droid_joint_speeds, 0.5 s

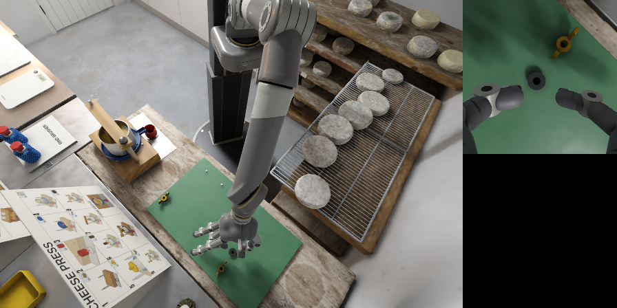R joints 7 60 -18 80 20 25 67, 756 -262 52, 33 -19 -93, -36 -93 6, 34, tips 0 -30 158, 30 123 159, 0 27 160, -30 124 157. Torso joints 907. Base. Camera 827 -331 856, -44 19 -88, 31 95 5

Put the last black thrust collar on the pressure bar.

[0.03, 0.15, 0.02, -0.11, 0.03, -0.04, 0.01, 0.79, 0.000, 0.002, 0.000, 0.000, -0.003, 0.003, 0.000, -0.002, 0.000, 0.000, 0.000, 0.000, 0.000, 0.000, 0.000, 0.000]
